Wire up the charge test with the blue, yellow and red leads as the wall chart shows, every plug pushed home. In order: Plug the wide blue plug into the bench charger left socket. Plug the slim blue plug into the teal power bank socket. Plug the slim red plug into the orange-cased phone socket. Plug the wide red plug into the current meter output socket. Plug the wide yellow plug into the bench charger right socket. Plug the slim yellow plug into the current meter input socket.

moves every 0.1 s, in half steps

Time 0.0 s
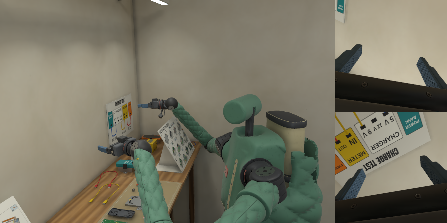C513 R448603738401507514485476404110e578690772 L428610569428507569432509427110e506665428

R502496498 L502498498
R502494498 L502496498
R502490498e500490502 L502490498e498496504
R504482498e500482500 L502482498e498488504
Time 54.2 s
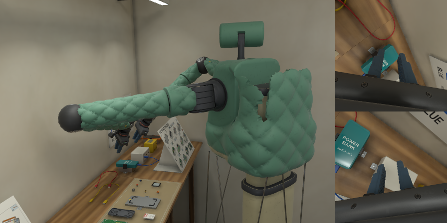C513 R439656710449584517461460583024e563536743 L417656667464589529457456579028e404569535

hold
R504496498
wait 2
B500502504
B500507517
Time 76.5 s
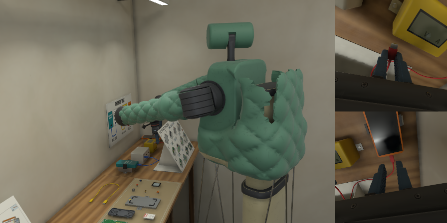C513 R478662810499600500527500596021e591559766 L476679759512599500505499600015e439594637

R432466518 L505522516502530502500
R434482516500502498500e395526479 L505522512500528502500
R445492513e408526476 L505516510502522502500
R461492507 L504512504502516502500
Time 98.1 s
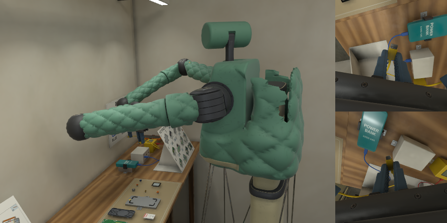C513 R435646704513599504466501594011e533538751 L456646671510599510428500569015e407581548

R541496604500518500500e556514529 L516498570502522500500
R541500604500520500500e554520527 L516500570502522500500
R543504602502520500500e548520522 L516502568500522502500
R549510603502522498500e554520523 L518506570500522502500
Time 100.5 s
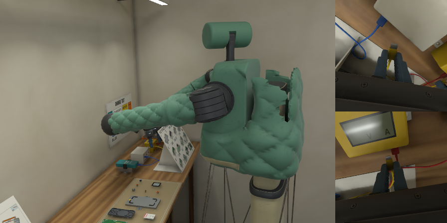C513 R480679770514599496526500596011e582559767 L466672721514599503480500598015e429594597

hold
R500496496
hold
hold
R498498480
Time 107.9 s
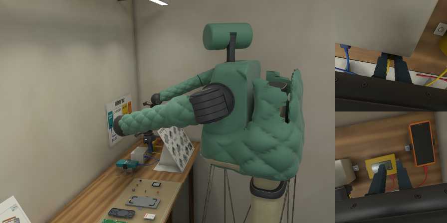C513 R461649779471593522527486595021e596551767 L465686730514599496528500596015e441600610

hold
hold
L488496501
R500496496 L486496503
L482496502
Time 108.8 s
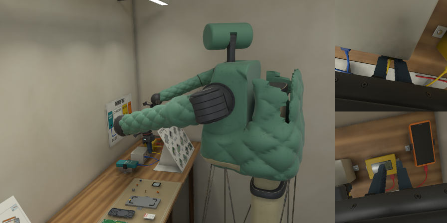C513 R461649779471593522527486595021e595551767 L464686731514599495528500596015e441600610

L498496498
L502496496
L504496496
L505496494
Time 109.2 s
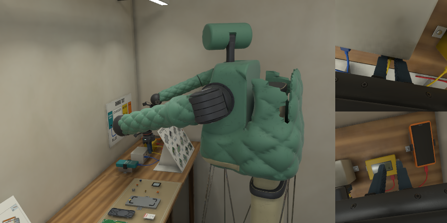C513 R460649779471593522527486595021e595551768 L464686731513599496528500596015e441600610

hold
hold
L502494496
hold
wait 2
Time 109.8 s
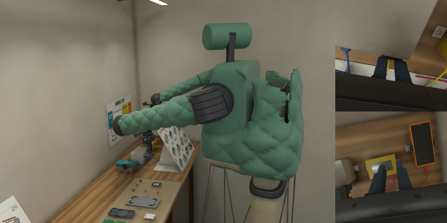C513 R461649779471593522527486595021e596551767 L464687731513599496528500596014e441600610

L502494496500500500510
hold
hold
L502496496
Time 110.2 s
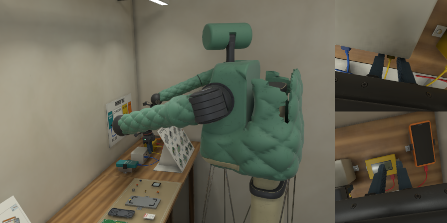C513 R461649779471593522527486595021e596551767 L464686731513599496528500596024e441599610

L502490496
L504468496
L504446496
L499434494504500502503
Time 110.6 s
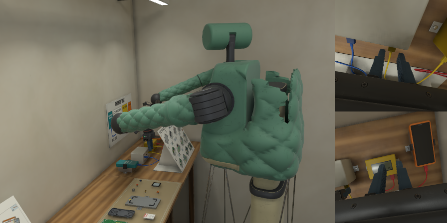C513 R461649779471593522527486595021e596551767 L465679730513599497528500596024e439597609

L491432491510500503506
L473428488520500506500
L463432485525498508506
L449428483531496511500
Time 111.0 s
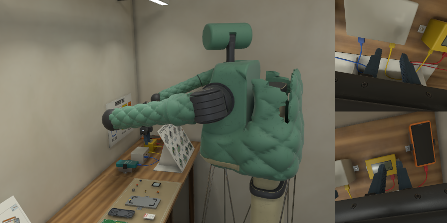C513 R461649779471593522527486595021e596551767 L459665728507599511527487595037e430589601

L447428483533496511505
L445430483533496511500
L453438486531496509503
L457446486527496508500
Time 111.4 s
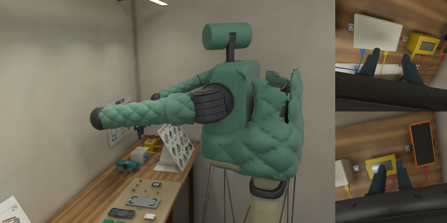C513 R461649779471593522527486595021e596551767 L448652726499594534526468591045e420583586

L469460489520496506500
L484478495510498503500
hold
hold
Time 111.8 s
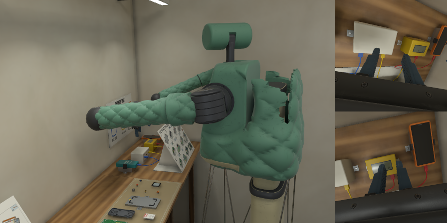C513 R461649779471593522527486595021e596551767 L445649725497592540526463589045e417582580

hold
hold
hold
L501496494
hold
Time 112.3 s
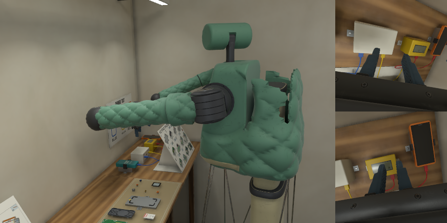C513 R461649779471593522527486595021e596551767 L445649725497592539526463589045e417582580

hold
hold
hold
hold
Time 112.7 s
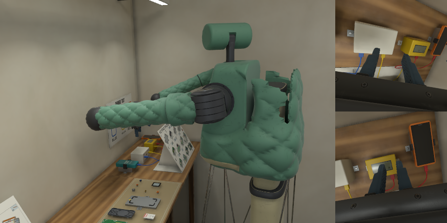C513 R461649779471593522527486595021e596551767 L445649725497592539526463589045e417582580

L500496496
hold
hold
hold
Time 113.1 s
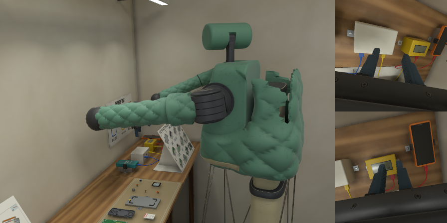C513 R461649779471593522527486595021e596551767 L444649724497592539526463589045e417582580

done
